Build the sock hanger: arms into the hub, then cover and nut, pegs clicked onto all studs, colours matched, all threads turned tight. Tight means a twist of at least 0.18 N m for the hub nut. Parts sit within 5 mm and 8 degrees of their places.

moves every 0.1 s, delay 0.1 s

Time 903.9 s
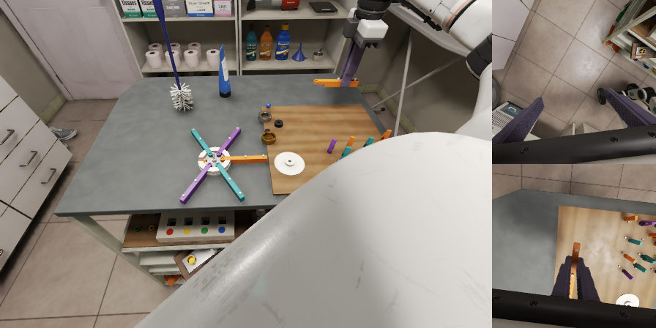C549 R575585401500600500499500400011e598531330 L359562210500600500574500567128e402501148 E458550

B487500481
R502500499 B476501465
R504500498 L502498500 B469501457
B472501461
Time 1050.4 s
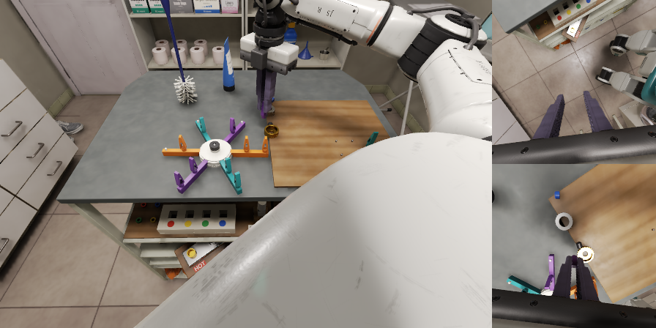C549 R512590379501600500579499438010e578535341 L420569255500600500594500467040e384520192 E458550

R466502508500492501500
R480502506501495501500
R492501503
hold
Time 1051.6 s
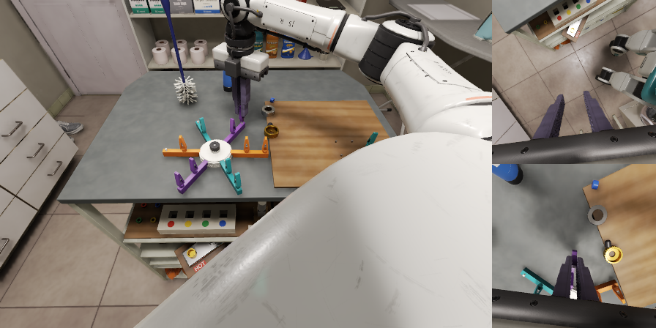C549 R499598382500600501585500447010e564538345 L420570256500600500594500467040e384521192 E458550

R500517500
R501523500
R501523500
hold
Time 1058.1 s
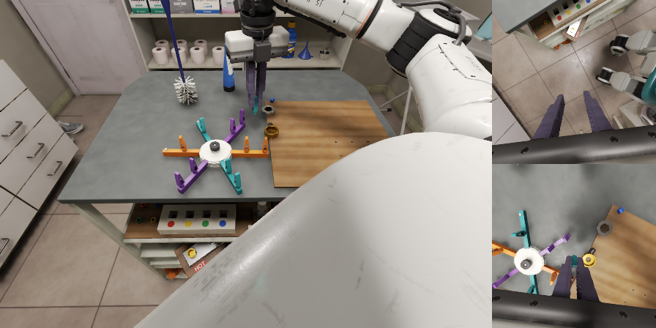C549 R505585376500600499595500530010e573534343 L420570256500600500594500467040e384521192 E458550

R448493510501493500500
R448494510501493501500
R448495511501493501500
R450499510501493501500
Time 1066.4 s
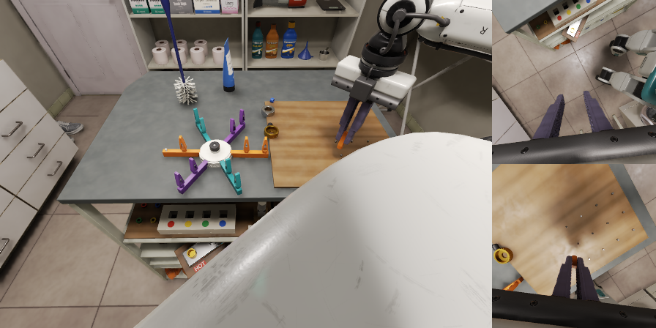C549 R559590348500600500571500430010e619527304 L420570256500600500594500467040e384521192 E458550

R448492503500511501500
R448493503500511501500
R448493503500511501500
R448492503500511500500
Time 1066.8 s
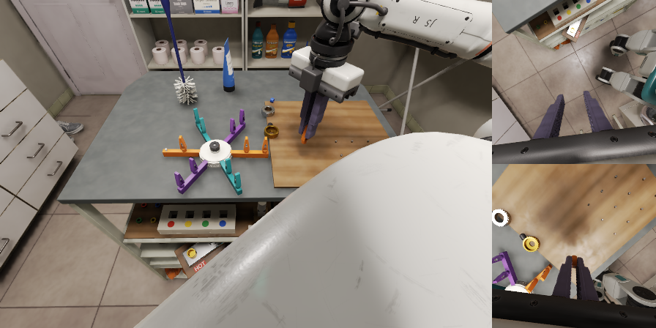C549 R535587349500600500559500419010e605531324 L420570256500600500594500467040e384521192 E458550

R448492503500511500500e454505533
R448492503501511501500
R448492503501511501500
R448493503500511500500
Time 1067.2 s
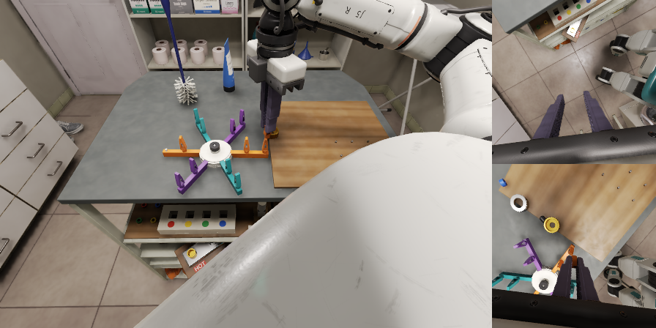C549 R512583351500600500544500410010e584534339 L420570256500600500594500467040e384521192 E458550

R448493503500511500500e450497515
R448492503501511501500e452488510 Le500500499
R448492503501510501500e453486506
R448492502501510501500e453484502
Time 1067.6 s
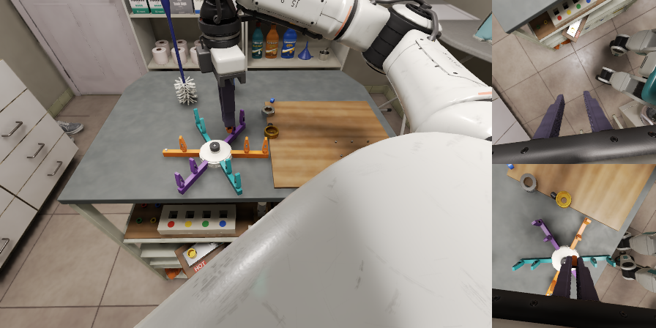C549 R489580352501600499528499404010e561532346 L420570256500600500594500467040e384521192 E458550

R447492503501511501500e452484499
R448493503501511501500e452487495
R450496503500510501500e452491491
R455504503500509501500
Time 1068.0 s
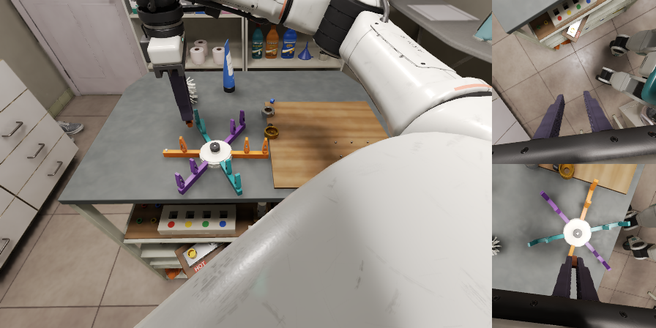C549 R466577353501600500512500401010e538526345 L420570256500600500594500467040e384521192 E458550

R462513503501508501500
R474523502501505501500
R486529501501502501500
R494529502500501501500
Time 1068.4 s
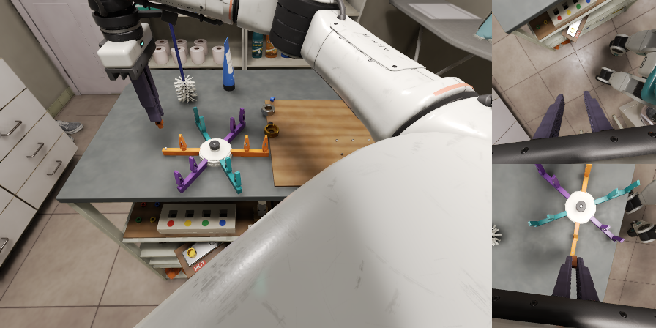C549 R449580354501600500500500400010e522525341 L420569256500600500594500467040e384520192 E458550

R498524501
R500516500
R501507500
hold
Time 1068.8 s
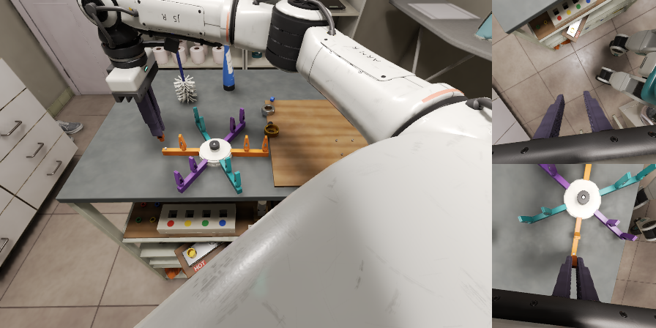C549 R448591354500600500499500400010e521530341 L420569256500600500594500467040e384520192 E458550

hold
R500500500
R500503500
R500509500
R500513500
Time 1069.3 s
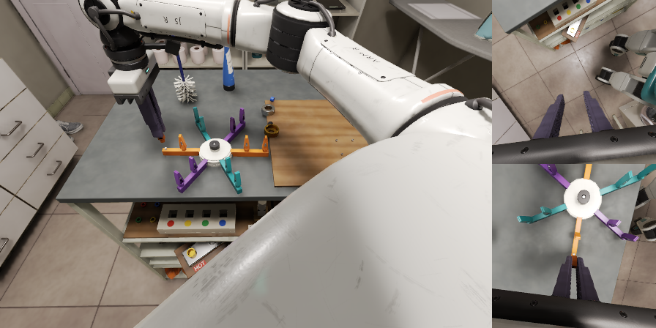C549 R448591354500600500499500400010e522531341 L420569256500600500594500467040e384520192 E458550

R500512500
R500512500
R500512500
R500515500
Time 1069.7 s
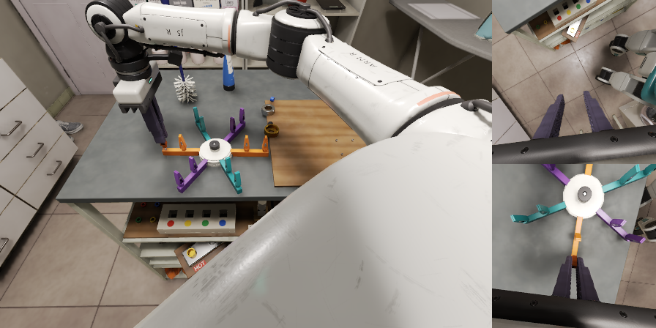C549 R448597354500600500499500400010e522533341 L420569256500600500594500467040e384520192 E458550

R500522500
R500525500
R500525500
R500524500499500499500
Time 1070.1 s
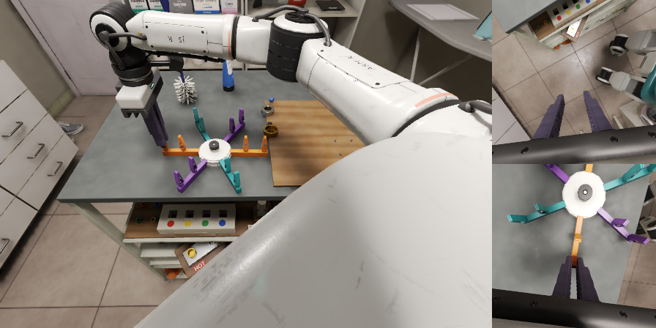C549 R447599355499600501499501400010e521535342 L420569256500600501594500467040e383520193 E458550

hold
hold
R500511501
R501503500499500499514
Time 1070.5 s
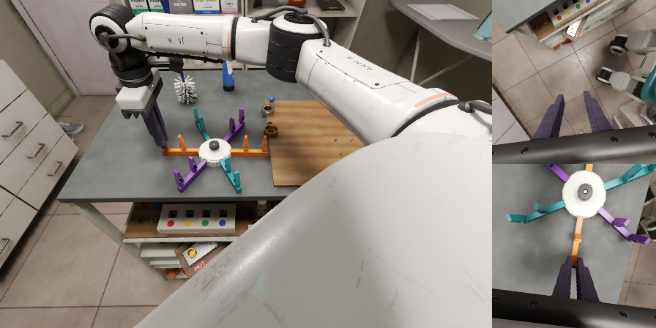C549 R447599355499600501499501400010e521535342 L420569256500600500594500467040e383520193 E458550

R501501500
hold
R500501500
R499498500
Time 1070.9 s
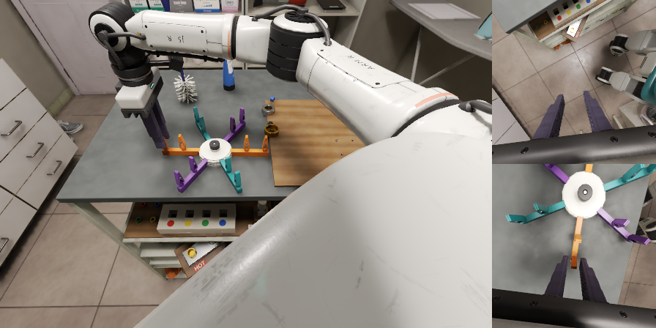C549 R448599354500600500499500400024e521534341 L420569256500600500594500467040e384520192 E458550

R499489500
R500478500
R501467500
R502459498500500500540
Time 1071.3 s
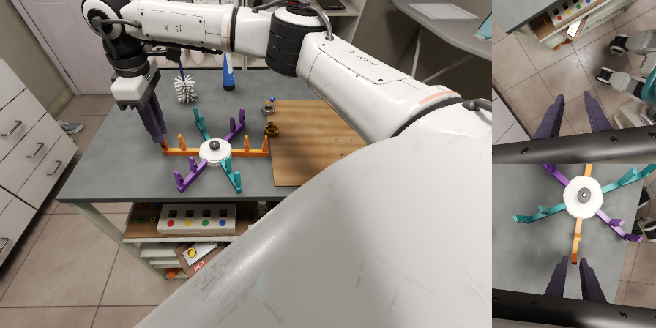C549 R448592354500600500499500400024e521532341 L420569256500600500594500467040e384520192 E458550

R508457493500500500540
R515459488500500500540
R522464483500500500540
R525471479500500500538e524480505
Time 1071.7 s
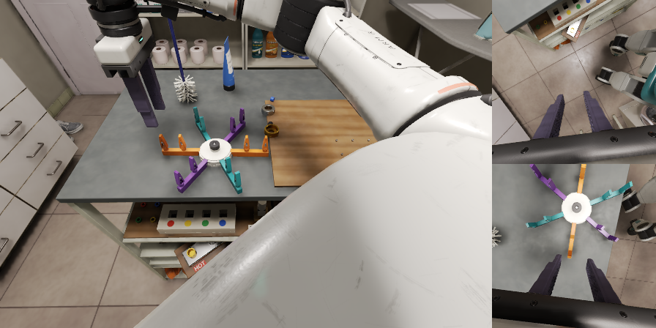C549 R452574350500600500499500400062e524524341 L420569256500600500594500467040e384520192 E458550

R522479481e521481503
R516485486e515486501
R508493493e507492500
R502498498
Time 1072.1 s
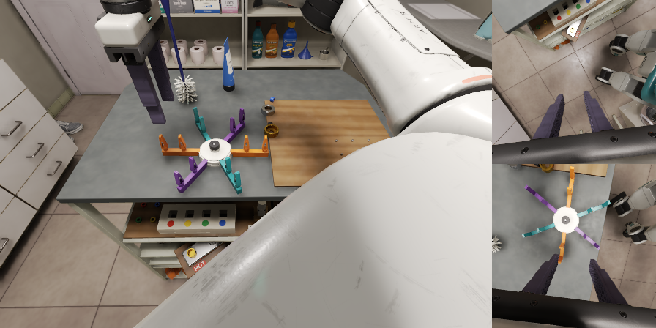C549 R461565343499600501499501400064e534517343 L420569256500600500594500467040e384520192 E458550

hold
hold
hold
hold
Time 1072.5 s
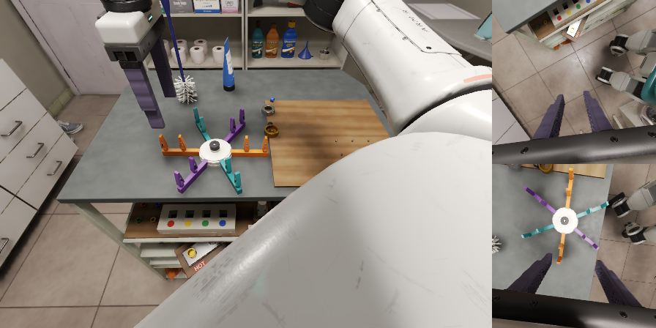C549 R461565343500600500499500400090e534516343 L420569256500600500594500467040e384520192 E458550

hold
hold
hold
hold
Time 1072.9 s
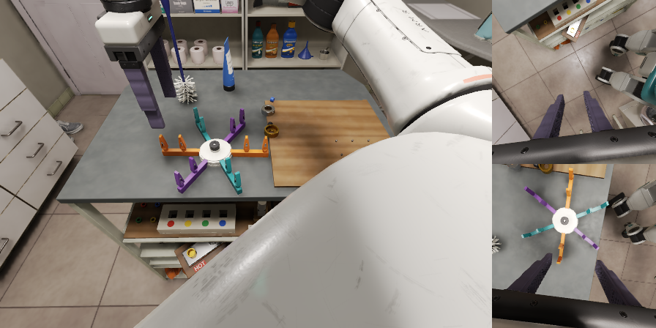C549 R461565343500600500499500400090e534516343 L420569256500600500594500467040e384520192 E458550

hold
hold
hold
hold
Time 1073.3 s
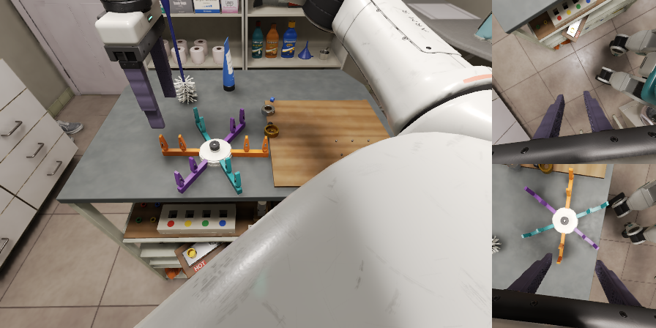C549 R461565343500600500499500400090e534516343 L420569256500600500594500467040e384520192 E458550

done
